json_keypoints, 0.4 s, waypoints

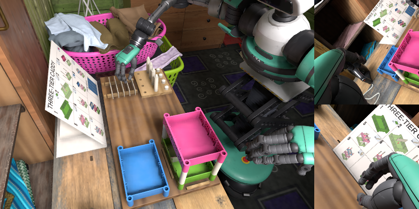R 632 -230 175, 12 12 -99, 95 28 15, 13, tips 15 33 124, 24 61 126, 6 61 125, -10 40 66, -21 39 60. L 519 364 360, 17 -18 -97, -67 70 -25, 96, tips 15 12 123, 21 -106 124, 4 -106 125, -12 -107 122, -28 -104 102. Base. Camera 863 449 752, -34 -61 -72, -89 45 4
{"right": {"points": [617.9, -244.3, 293.5, 616.8, -234.1, 172.9, 647.7, -225.1, 177.7], "thumb": [15.0, 33.0, 124.2], "index": [24.2, 60.7, 125.5], "middle": [6.0, 60.6, 125.1], "ring": [-9.7, 40.3, 65.8], "little": [-21.4, 38.7, 59.6]}, "left": {"points": [498.4, 385.9, 476.5, 480.4, 404.1, 345.7, 558.4, 323.4, 375.1], "thumb": [15.1, 12.1, 123.1], "index": [21.1, -105.7, 124.2], "middle": [4.0, -106.2, 125.3], "ring": [-12.5, -106.9, 121.5], "little": [-28.1, -104.4, 102.2]}, "base": [0.0, 0.0, 0.000]}

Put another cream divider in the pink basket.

{"right": {"points": [676.2, -350.9, 210.5, 660.4, -349.2, 90.5, 692.4, -354.8, 90.6], "thumb": [15.0, 32.9, 124.0], "index": [24.2, 60.9, 125.4], "middle": [6.0, 60.5, 125.1], "ring": [-9.7, 40.2, 65.7], "little": [-21.4, 39.1, 59.5]}, "left": {"points": [498.4, 386.0, 476.3, 480.3, 404.3, 345.5, 558.3, 323.6, 374.9]}, "base": [0.1, 0.0, 0.000]}
